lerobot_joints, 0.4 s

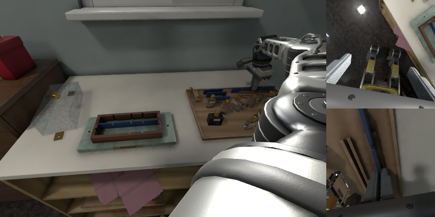R joints 81 89 -102 34 -84 76 -103, 189 -797 36, -12 -15 -98, 75 -66 1, 4. L joints 147 26 -110 91 140 -99 60, 360 99 379, 0 0 -100, 0 -100 0, 110. Torso joints 296. Base. Head -46 42. Camera 98 -60 426, 52 -53 -67, -72 -70 0
{"right_j1.pos": 81.3, "right_j2.pos": 88.9, "right_j3.pos": -101.8, "right_j4.pos": 33.9, "right_j5.pos": -83.6, "right_j6.pos": 75.6, "right_j7.pos": -103.1, "right_grip.pos": 3, "left_j1.pos": 147.0, "left_j2.pos": 26.0, "left_j3.pos": -109.7, "left_j4.pos": 90.7, "left_j5.pos": 139.9, "left_j6.pos": -98.9, "left_j7.pos": 59.6, "left_grip.pos": 100, "t1.pos": 296.3, "forward.pos": 0.0, "left.pos": 0.0, "turn_left.pos": 0.0, "pan.pos": -45.9, "tilt.pos": 41.9}

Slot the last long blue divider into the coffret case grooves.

{"right_j1.pos": 88.1, "right_j2.pos": 92.7, "right_j3.pos": -93.2, "right_j4.pos": 40.8, "right_j5.pos": -96.8, "right_j6.pos": 84.4, "right_j7.pos": -100.0, "right_grip.pos": 0, "left_j1.pos": 147.0, "left_j2.pos": 26.0, "left_j3.pos": -109.7, "left_j4.pos": 90.7, "left_j5.pos": 139.9, "left_j6.pos": -98.9, "left_j7.pos": 59.6, "left_grip.pos": 100, "t1.pos": 296.3, "forward.pos": 0.0, "left.pos": 0.0, "turn_left.pos": 0.0, "pan.pos": -45.9, "tilt.pos": 41.9}
